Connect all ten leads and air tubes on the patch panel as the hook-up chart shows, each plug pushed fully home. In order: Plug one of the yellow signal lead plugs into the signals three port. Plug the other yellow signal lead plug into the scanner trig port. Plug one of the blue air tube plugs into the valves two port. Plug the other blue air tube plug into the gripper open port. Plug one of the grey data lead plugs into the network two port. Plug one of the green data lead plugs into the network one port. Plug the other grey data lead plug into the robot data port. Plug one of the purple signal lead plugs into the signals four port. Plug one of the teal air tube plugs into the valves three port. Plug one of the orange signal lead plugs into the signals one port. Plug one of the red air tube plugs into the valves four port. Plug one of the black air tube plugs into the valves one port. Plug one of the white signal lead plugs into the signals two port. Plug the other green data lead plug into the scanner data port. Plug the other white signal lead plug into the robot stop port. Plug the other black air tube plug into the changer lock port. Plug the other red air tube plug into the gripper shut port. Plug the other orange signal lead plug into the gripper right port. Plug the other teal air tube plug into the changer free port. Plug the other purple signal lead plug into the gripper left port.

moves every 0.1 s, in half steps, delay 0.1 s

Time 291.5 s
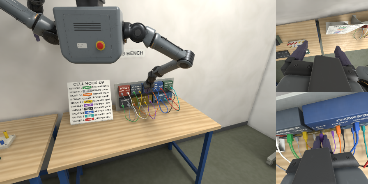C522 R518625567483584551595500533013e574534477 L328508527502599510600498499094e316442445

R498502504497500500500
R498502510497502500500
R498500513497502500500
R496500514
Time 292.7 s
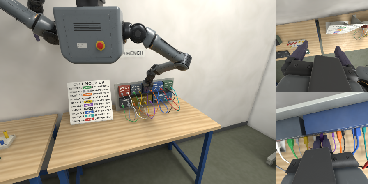C522 R517625571484588545595500533013e571539482 L329508527502599510600498499094e316442445

R500500506506502500500e505492496
R503500495510502502500
R503500495
hold
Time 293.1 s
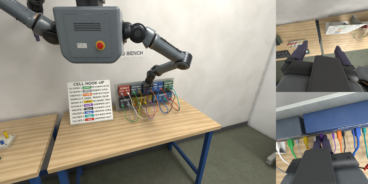C522 R517625571483585549595500532013e572537481 L328508527502599510600498500094e315442445

hold
R503498495500500500511
hold
hold
hold
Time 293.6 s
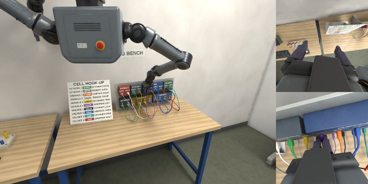C522 R517625571483585550595500532013e572537480 L328508527502599510600498500094e315442445

hold
hold
R500492494
R504474483
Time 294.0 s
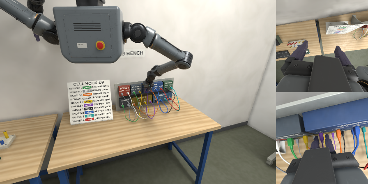C522 R517625570483585549595500532024e572536480 L328508527502599510600498499094e315442445

R521458472
R542448459
R559448452503500500500
R575456452507500502500
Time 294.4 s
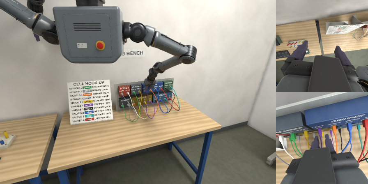C522 R522617564484585549595500532024e578524477 L328508527502599510600498499094e315442445

R580464453512500505503
R582466454516498507500
R583466456518498506504
R587466455517500504500
